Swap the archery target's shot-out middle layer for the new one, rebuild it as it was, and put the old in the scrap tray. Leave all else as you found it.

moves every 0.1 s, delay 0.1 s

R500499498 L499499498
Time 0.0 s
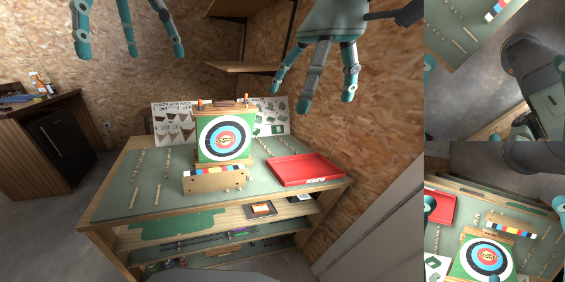C532 R547518326500600500400500503142t500418647i571541647m429541647e589485276 L463499330500600500600500497142t500582647i571459647m429459647e437477277

R500497498 L499498498
R499492498e498494502 L500493498e502495503
R499485499e498487503 L500486498e501488503
R499478499e499479503 L500478498e501480503
R499472499e497475502 L499472499e506475502
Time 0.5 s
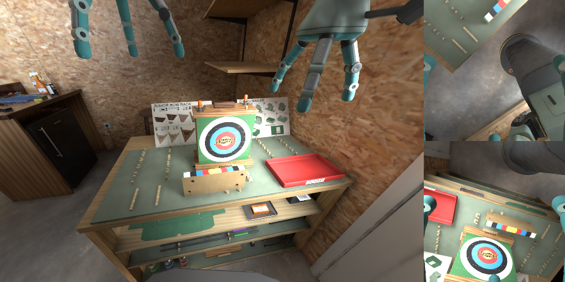C532 R547517326500600500400500503142t500418647i571541647m429541647e588486275 L463498330500600500600500497142t500582647i571459647m429459647e437478276

R500468498e495472501 L499468499e511473502
R500467498e495472501 L499467499e512473502
R500470499e497473502 L500470498e506474503
R500473499e499474503 L500473498e501475503
R499474499e499475503 L500474498e500475504
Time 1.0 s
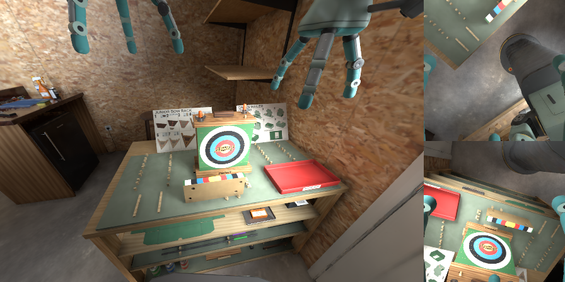C532 R547516326500600500400500503142t500418647i571541647m429541647e587486275 L463497330500600500600500497142t500582647i571459647m429459647e440477276

R499474499e499475503 L499474499e501475503
R499474499e499475503 L499474499e501475503
R499472498e499474502 L499473498e502475503
R500473498e499475503 L499474498e500475503
R500473498e500475503 L499474498e500476504
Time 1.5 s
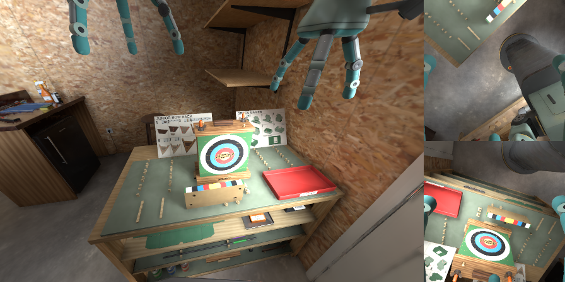C532 R547516326500600500400500503142t500418647i571541647m429541647e587486275 L463497330500600499600500497142t500582647i571459647m429459647e440477276

R500475498e500476503 L499475498e500476504
R499474498e499476503 L500474499e502476504
R499476499e500476503 L499476499e497477504
R499481499e503479504 L500481498e491479505
R499489499e503487504 L499489498e491487505
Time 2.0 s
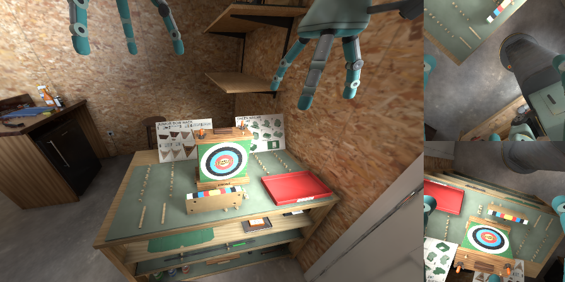C532 R547516326500600500400500503142t500418647i571541647m429541647e588486275 L463497330500600500600500497142t500582647i571459647m429459647e439478276

hold
R499499498
hold
hold
hold
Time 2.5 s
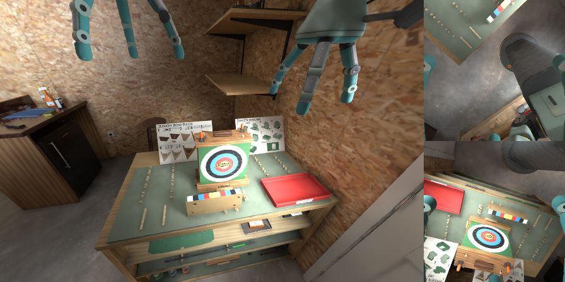C532 R547518326500600500400500503142t500418647i571541647m429541647e589485275 L463499330500600499600500497142t500582647i571459647m429459647e436477276

hold
B502498501
B509491505
B518483511
B528474517
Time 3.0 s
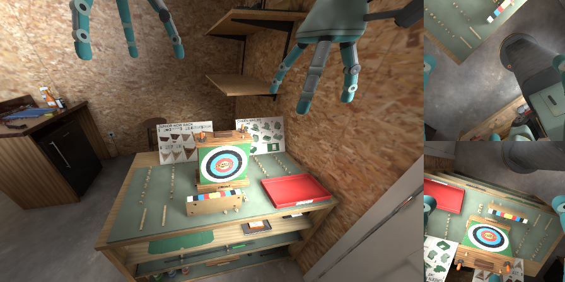C531 R547517326500600501400500503142t500418647i571541647m429541647e590486276 L463499331501600500600499497142t500582647i571459647m429459647e438477278

B536466522
B543460526
B547456528
B550453530
B551452531
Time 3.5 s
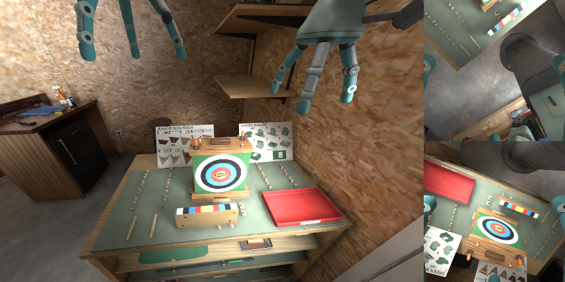C532 R548518327500600500400500503142t500418647i571541647m429541647e586486273 L464499331500600499600500497142t500582647i571459647m429459647e435477276

B550454531
B546457528
B541461525
B535467521
B528474517
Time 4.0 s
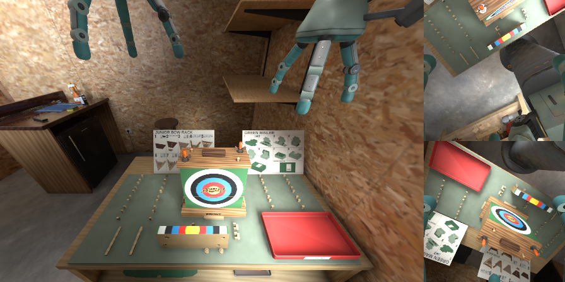C532 R547518326500600500400500503142t500418647i571541647m429541647e588485274 L463499330500600499600500497142t500582647i571459647m429459647e435477275

B519483511
B509491506
hold
hold
hold
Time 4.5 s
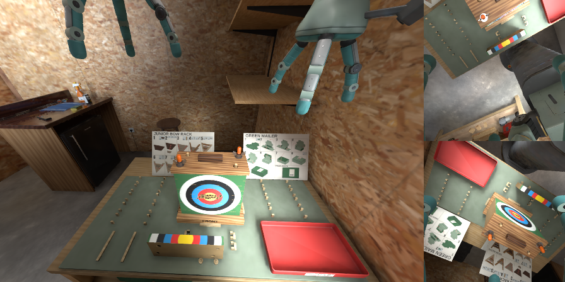C532 R546518325500600500400500503142t500418647i571541647m429541647e588485274 L462498329500600500600500497142t500582647i571459647m429459647e435476275

hold
hold
hold
hold
hold
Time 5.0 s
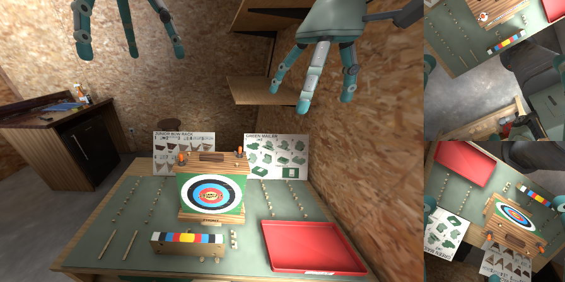C532 R547518327500600500400500503142t500418647i571541647m429541647e588485275 L463499331500600499600500497142t500582647i571459647m429459647e437477276

hold
hold
hold
hold
Lt500503499i503498499m497498499
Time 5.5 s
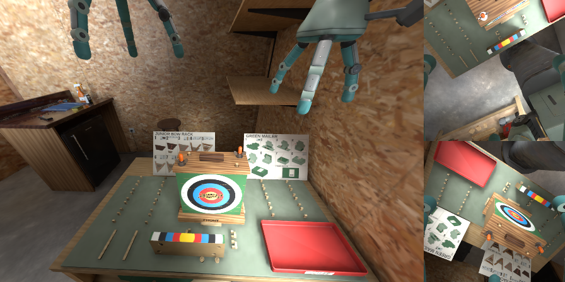C531 R547518326500600500400500503142t500418647i571541647m429541647e589485276 L463499330500600500600500497142t500582647i571459647m429459647e437477277

Lt500512493i510494494m490494494
Lt500521486i518490487m482489487
Lt500524483i521488484m479488484
Lt500516487i516491487m484491487
hold
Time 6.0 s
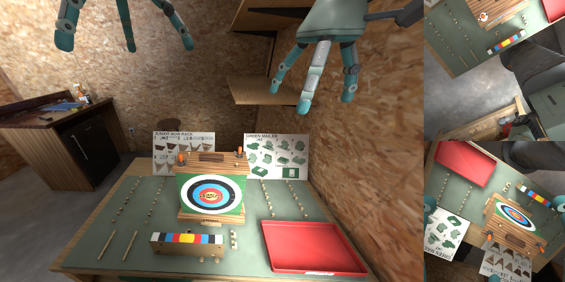C532 R547518326500600500400500503142t500418647i571541647m429541647e589485275 L463499330500600499600500497142t500605632i590448634m410448634e437477276

hold
hold
hold
Rt500497498i503502498m497502498
Rt500488493i511506494m489506494
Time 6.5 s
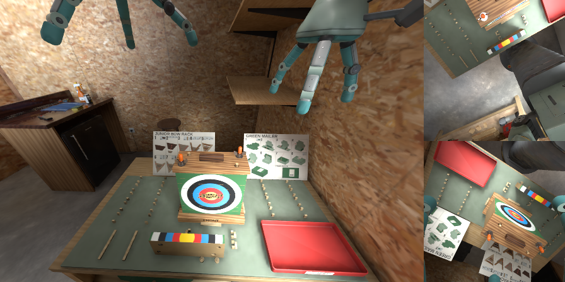C532 R547518326500600500400500503142t500418647i571541647m429541647e589485275 L463499330500600500600500497142t500609627i595445629m405445629e437477276

Rt500479486i519511487m481511487
Rt500477483i521512484m479512484
Rt500484487
Ri509505492m491505492
hold
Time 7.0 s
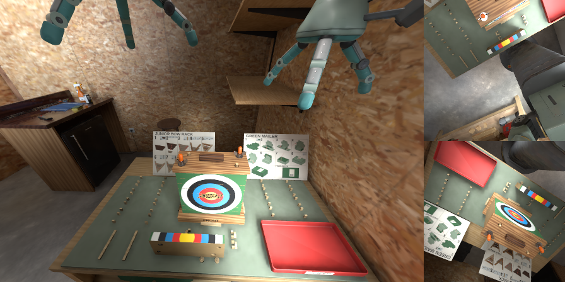C532 R547518326500600500400500503142t500392628i594554630m406554630e589485275 L463499330500600500600500497142t500609627i595445629m405445629e437477276

hold
R499501500500498500500t500502502i498499502m502499502 L500502499500498500500t500497502i498501502m502501502
R498503502500496500500t500511509i489494508m511494508 L500505500500496500500t500489509i490506507m510506507
R497508506500493500500t500512509 L501511503500493500500t500488509i489506508m511507508
R495511510500490500500t500511509i490495507m510495507 L501516505500490500500t500488509i490506506m509505506
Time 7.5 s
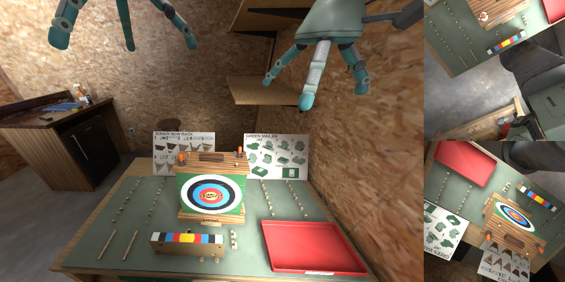C532 R547519327500600500400500500142t500397632i590552633m410552633e589486276 L463500331500600500600500500142t500603633i590448633m410448633e436477277

R494516514500487500500t500512509i492495506m508495506 L502522508500487500500t500488509i491505506m508505506
R493518516500484500500t500511507i489494508m511493508 L502525510500485500500t500490507i489506508m512506508
R493519517500483500500t500512507i488493508m512493508 L503527510500483500500t500490506i491505507m511506508
R494519517500483500500t500510504i489493506m511494506 L503527510500483500500t500490505i491505507m510506507
R494519516500483500500t500507503i490494504m510495504 L503527509501482500500t500492503i491505504m509505504
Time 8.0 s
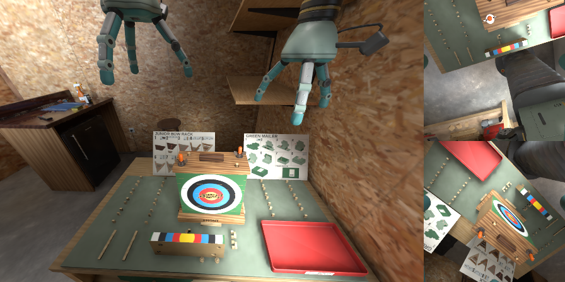C532 R545526334500600500402500479142t500415645i575543644m425543644e588489282 L465510335500600499598500521142t500586644i576456643m425456644e429482282

R494519516501483500500t500505501i492495502m508495502 L503526509501483500500t500494502i490506503m510506502
R494519516501483500500t500504501i488493501m512493501 L503526509501483500500t500495500i490506501m510506501
R494519517501483500500t500505500i489494500m510494500 L503526509500483500500t500496500i490506500m510506500
R494519517500483500500t500508500i490494500m510494500 L503527510500482500500t500495500i491506500m510506500
R494520517500483500500t500510500i491495500m509495500 L503527510500482500500t500490500i491506500m509505500
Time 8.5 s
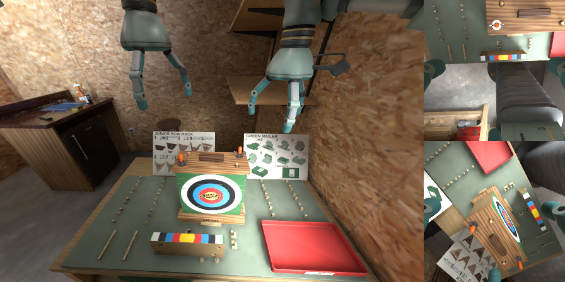C532 R542535342500600500411500454124t500424647i558534647m441534647e586494289 L466522340500600500589500546127t500576647i560465647m440465647e423488289

R494520517500483500500t500509500i490494500m510494500 L503527511500483500500t500490500i490506500m510506500
R494519517500483500500t500508500i490494500m510494500 L502527510500483500500t500491500i490505500m510506500
R494519516500483500500t500508500i490494500m510494500 L503527510500483499500t500492500i490505500m510506500
R494519516500483500500t500509500i490494500m510494500 L503526509501483499500t500492500i490505500m510506500
R494519516501483501500t500509500i490494500m510494500 L503526510500483500500t500492500i490506500m510506500
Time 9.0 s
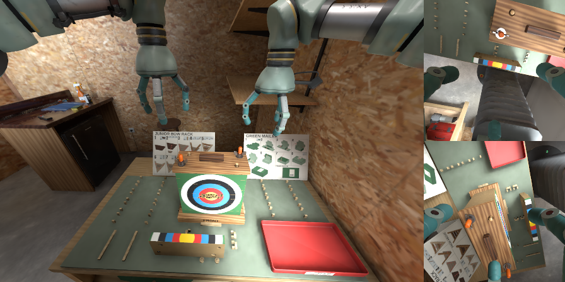C532 R539545350500600499428500431090t500440647i543525647m457525647e582500296 L467536346500600500572500569092t500560647i545474647m456475647e420497297

R494519517501483501500t500509500i490494500m510494500 L503526510500483500500t500491500i490506500m510506500
R494519517501483500500t500509500i489494500m510494500 L503527510500483500500t500491500i490506500m511506500
R495520517500483500500t500509500i489494500m511494500 L504527509501483500500t500491500i489506500m511506500
R494520517500483500500t500511500i489494500m511494500 L503526510500483500500t500490500i489506500m511506500
R494519517500483500500t500512500i489494500m511494500 L503526510500483500500t500488500i489506500m511506500
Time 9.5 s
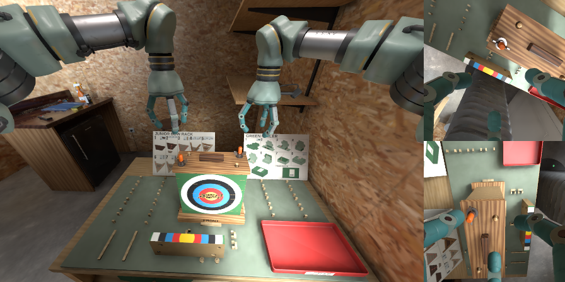C532 R536554358500600500446500416060t500453647i529517647m470517647e579505301 L469547350500600500554500584063t500548647i531482647m470483647e419502302

R494519516501483500500t500512500i495497500m505497500 L503526510500483500500t500488500i490506500m505503500
R494519516501483500500t500513500i496497500m505497500 L504527510501483500500t500487500i495503500m505503500
R495520516500483500500t500513500 L504527510500483500500t500487500i496502500
R494520517500483500500t500505498i492496497m507496497 L504527510500483500500t500493499i498501499m502501499
R494520517500483500500t500518492i475486486m524486486 L503526510500483500500t500488495i484510492m517510492
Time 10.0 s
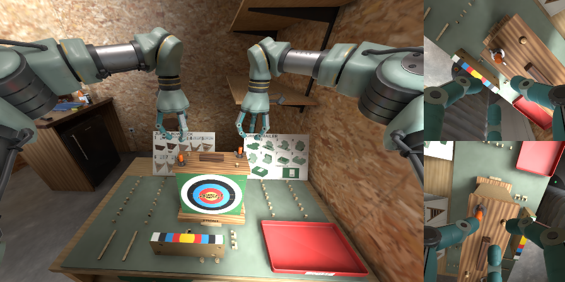C532 R534563366500600500470500405034t500473647i521512647m480512647e574511307 L470559355500600500530500595035t500529647i521488647m479488647e419510307

R494519516501484500500t500505499i494497498m506497498 L503526510501483500500t500496500i499501500m501501500
R495517515501485500500t500516494i485491491m516491491 L503524508501485500500t500490497i489507495m511507495
R496515512501487500500t500495504i513508506m487508506 L503521507500487500500t500480491i480512486m521512486
R497511508500490500500 L502515505500490500500t500502501i506496502m494496502
R498507505500493500500m487508506 L502509503500493500500
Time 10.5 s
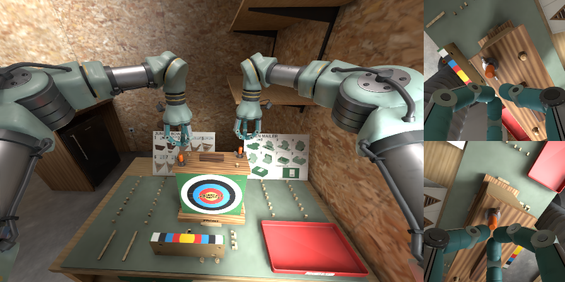C532 R531571374500600500494500400018t500481645i514508644m486508644e567518312 L471571360500600499506501600001t500511641i507498640m494498640e420518312

L501504500
Lm493496503
Lt500501501
hold
hold
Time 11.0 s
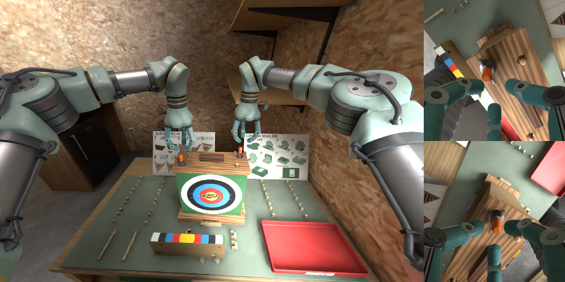C532 R531572375500600500497500400029t500477646i519511646m480511647e566519313 L472572361500600500503500600030t500523647i520488646m480489647e420519313

hold
hold
R501499497 L501498498
R501499496
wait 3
R499502496 L499502497
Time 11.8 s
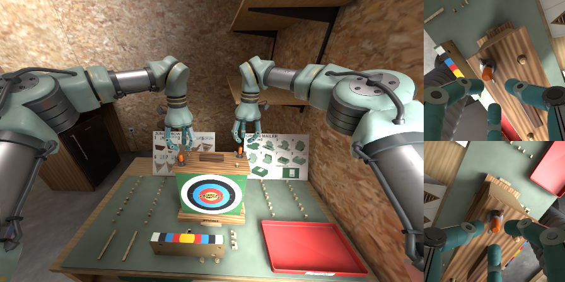C532 R531572374500600500497500400029t500477646i519511646m480511647e566519313 L472572361500600500503500600030t500523647i520488646m480489647e420519313

R497506495 L497505495
R495512493 L495512494
R494517493t500504500i498499501m503498500 L494517493t500495500i497502500m504502500
R495521493500501501500t500505500i497498501m504498500 L494521494m505503500
R496521495t500505500i496498500m504498500 L495521495t500495500i496502500
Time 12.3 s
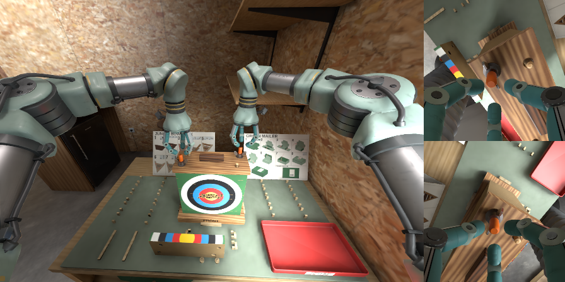C532 R529577373500600500497500400027t500479647i519511647m481511647e568520313 L470577359500600500503500600026t500521647i519489646m481489647e417521313

R498517496t500505500i495497500m504497500 L498517497t500495500i496502500m505503500
R499512497t500505500i495497500m504497500 L500512498t500495500i496502500m505503500
Rt500505500i495497500m504497500 Lt500495500i496502500m505503500
R501502497t500501500i495497500m505498500 Lt500500499i496503500m505503499
Rt500499500i499499500m505498500 Li496503500m501500499
